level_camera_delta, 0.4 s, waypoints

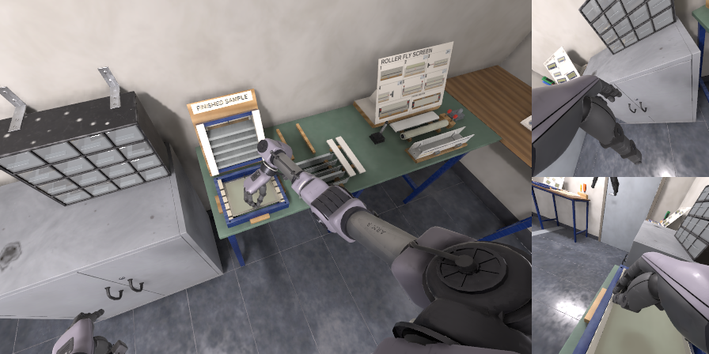R -36 817 387, 3 93 -38, -92 -12 -37, 0, tips 15 41 124, 21 54 125, 5 53 125, -12 43 56, -28 40 50. L -378 671 -27, 0 100 0, 74 0 -67, 96, tips 15 12 123, 26 -105 124, 5 -106 125, -16 -106 122, -40 -102 103. Base. Head -48 58. Camera 887, 0 85 53, 100 0 0

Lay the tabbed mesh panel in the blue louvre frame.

R500531500508500503500t504525489i499486494m500487493r500500500l500500500 L500500500 B500500500 E501500
